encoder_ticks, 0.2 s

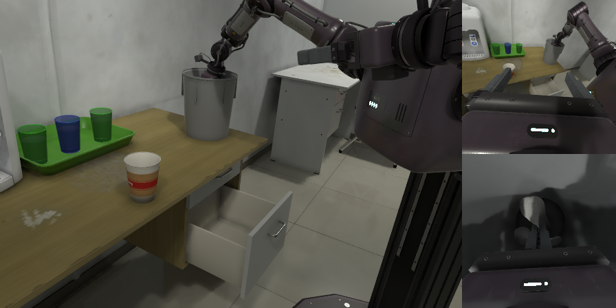R joints 121 29 114 79 50 20 17, 377 -701 866, 19 -16 -97, -67 -74 0, 4. L joints 19 63 26 142 -58 34 -74, 347 101 1173, 25 -94 -25, -95 -28 13, 110. Torso joints 631. Camera 651 603 1231, -27 -88 -40, -96 25 8
3429,2379,3343,2946,2617,2275,2243,4,2264,2770,2344,3661,1393,2440,1207,110,631

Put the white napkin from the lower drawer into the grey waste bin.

3396,2397,3371,2929,2605,2260,2245,3,2264,2770,2345,3661,1393,2440,1206,110,631
